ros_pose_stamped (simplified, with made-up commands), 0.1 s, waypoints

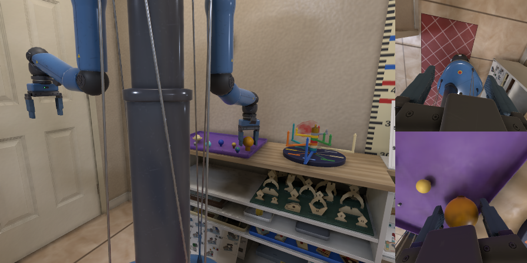R 322 -448 44, 0 0 -100, 3 -100 0, 68. L 279 450 225, 2 3 -100, 76 -65 0, 94. Base. Camera -702 -29 339, 97 -15 -21, -15 -99 -1
right_pose: {position: {x: 0.3221, y: -0.4478, z: 0.0437}, orientation: {x: -1.000, y: -0.015, z: -0.001, w: 0.002}}
right_gripper: {position: 0.0683}
left_pose: {position: {x: 0.2791, y: 0.4503, z: 0.2254}, orientation: {x: -0.907, y: -0.421, z: -0.015, w: 0.007}}
left_gripper: {position: 0.0940}
base: {forward: 0.0000, left: 0.0000, turn_left: 0.000}

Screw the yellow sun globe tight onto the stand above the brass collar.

right_pose: {position: {x: 0.3223, y: -0.4480, z: 0.0446}, orientation: {x: -1.000, y: -0.009, z: 0.000, w: 0.002}}
right_gripper: {position: 0.0283}
left_pose: {position: {x: 0.2792, y: 0.4505, z: 0.2262}, orientation: {x: -0.907, y: -0.422, z: -0.015, w: 0.009}}
base: {forward: 0.0004, left: 0.0002, turn_left: 0.000}
